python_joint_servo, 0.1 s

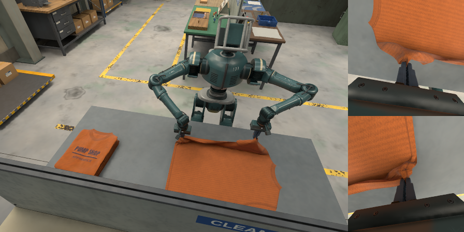R joints 86 44 -114 98 -84 73 -129, 402 -222 878, -25 1 -97, -1 -100 0, 4. L joints 92 61 -104 118 -94 79 -123, 388 249 968, -1 -1 -100, -2 -100 1, 3. Torso joints 460. Base. Camera 1263 -160 1906, -71 -10 -70, -17 98 3
right.servo_j([1.509, 0.775, -1.989, 1.704, -1.467, 1.267, -2.247])
right.gripper.move(0.004)
left.servo_j([1.607, 1.059, -1.816, 2.067, -1.642, 1.377, -2.152])
left.gripper.move(0.003)
torso.move(0.460)
base.move(0.000, 0.000, 0.000)

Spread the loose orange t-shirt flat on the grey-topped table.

right.servo_j([1.524, 0.731, -2.006, 1.618, -1.397, 1.287, -2.308])
right.gripper.move(0.000)
left.servo_j([1.607, 1.001, -1.800, 1.960, -1.617, 1.382, -2.203])
left.gripper.move(0.000)
torso.move(0.458)
